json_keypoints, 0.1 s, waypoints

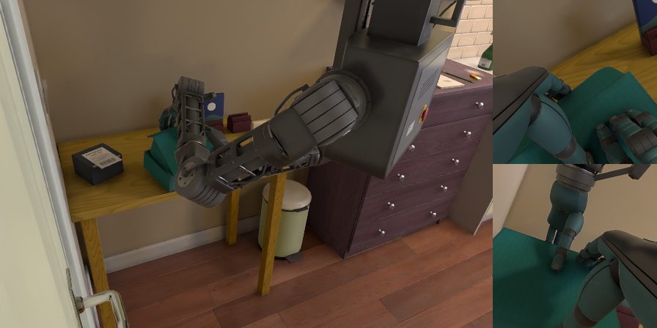R 529 48 108, 82 3 -57, 55 -30 78, 96, tips 14 -19 121, 21 105 124, 5 106 124, -12 107 122. L 607 61 133, -3 0 -100, -97 24 3, 96, tips 15 10 124, 21 -107 124, 4 -103 125, -13 -104 122. Base. Camera -207 881 752, 46 -71 -53, -81 -58 7
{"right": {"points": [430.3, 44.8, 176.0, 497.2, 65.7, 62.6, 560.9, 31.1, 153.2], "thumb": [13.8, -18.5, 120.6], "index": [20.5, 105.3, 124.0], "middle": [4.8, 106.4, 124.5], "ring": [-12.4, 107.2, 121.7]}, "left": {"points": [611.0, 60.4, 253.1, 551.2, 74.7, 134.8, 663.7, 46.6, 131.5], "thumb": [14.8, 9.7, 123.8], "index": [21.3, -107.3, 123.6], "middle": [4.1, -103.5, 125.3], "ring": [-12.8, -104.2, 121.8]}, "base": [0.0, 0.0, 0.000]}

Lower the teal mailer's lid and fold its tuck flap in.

{"right": {"points": [436.5, 42.7, 174.6, 502.5, 63.6, 61.6, 565.6, 28.6, 148.0], "thumb": [16.2, -8.8, 124.1], "index": [20.5, 105.4, 124.0], "middle": [4.5, 105.7, 125.2], "ring": [-12.3, 106.5, 121.7]}, "left": {"points": [593.7, 63.4, 240.1, 530.0, 80.1, 125.7, 636.2, 52.6, 115.6], "thumb": [15.4, 9.3, 123.9], "index": [20.5, -88.7, 128.2], "middle": [4.1, -103.8, 125.2], "ring": [-12.8, -103.2, 121.8]}, "base": [0.1, 0.0, 0.000]}
